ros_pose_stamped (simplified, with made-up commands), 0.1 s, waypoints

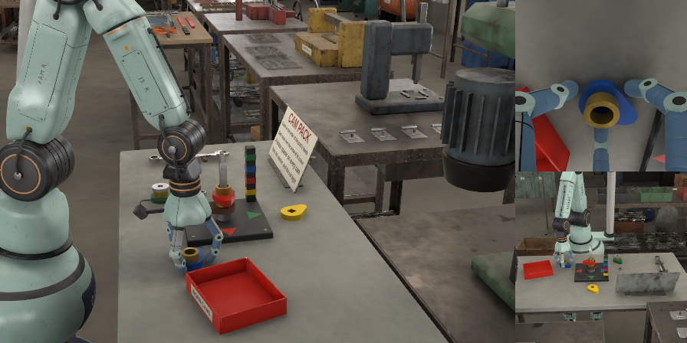R 249 -92 16, 1 0 -100, 49 87 0, 59, tips 0 -37 146, 33 19 147, -33 19 147. Base. Camera 186 -1155 640, 17 91 -38, 98 -19 0
pose: {position: {x: 0.2490, y: -0.0922, z: 0.0159}, orientation: {x: 0.252, y: 0.968, z: 0.001, w: 0.006}}
gripper: {position: 0.0590}
thumb: {thumb_x: 0.0000, thumb_y: -0.0370, thumb_z: 0.1461}
index: {index_x: 0.0327, index_y: 0.0187, index_z: 0.1465}
middle: {middle_x: -0.0329, middle_y: 0.0189, middle_z: 0.1465}
base: {forward: 0.0000, left: 0.0000, turn_left: 0.000}

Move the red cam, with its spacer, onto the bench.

pose: {position: {x: 0.2481, y: -0.0924, z: 0.0424}, orientation: {x: 0.255, y: 0.967, z: 0.001, w: 0.007}}
gripper: {position: 0.0658}
thumb: {thumb_x: 0.0000, thumb_y: -0.0405, thumb_z: 0.1460}
index: {index_x: 0.0361, index_y: 0.0206, index_z: 0.1465}
middle: {middle_x: -0.0351, middle_y: 0.0206, middle_z: 0.1465}
base: {forward: 0.0003, left: 0.0002, turn_left: -0.001}
